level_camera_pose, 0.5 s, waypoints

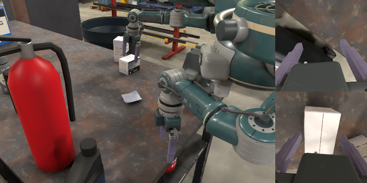R -41 473 1133, -11 99 10, -74 -15 66, 80. L 90 489 471, 0 100 0, -13 0 99, 80. Camera 1440, 0 53 85, 100 -1 0
R490618533489599510426485566080 L523622368500600500487500599080

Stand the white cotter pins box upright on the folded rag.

R490624533488599510426484566075
